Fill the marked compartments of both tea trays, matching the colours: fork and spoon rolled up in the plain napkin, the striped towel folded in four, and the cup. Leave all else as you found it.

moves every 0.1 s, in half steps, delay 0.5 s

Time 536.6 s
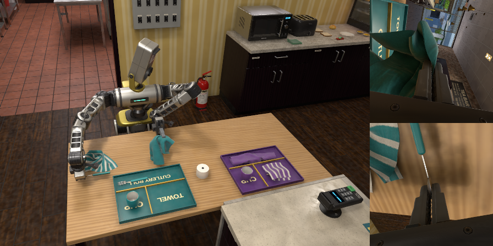C536 R373796519490594533527534410004e367740572 L480761566529503404501400497003e519713621

hold
R500498500500500500520
hold
hold
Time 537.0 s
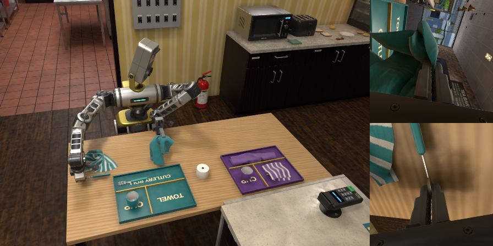C536 R373797519490594533527534410004e367741572 L480761566529503404501400497003e519713621

hold
hold
hold
hold
R501494497
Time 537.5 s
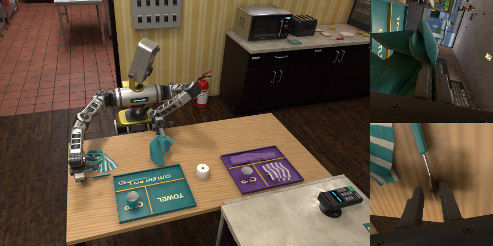C536 R373797519490594533527534410024e367741572 L480761566529503404501400497003e519713621

R502486495497500499500
R503476494495500498500 L500498500
R504466491494500497500 L500494500503500501500
R508460493493500492500 L500492500506500506500
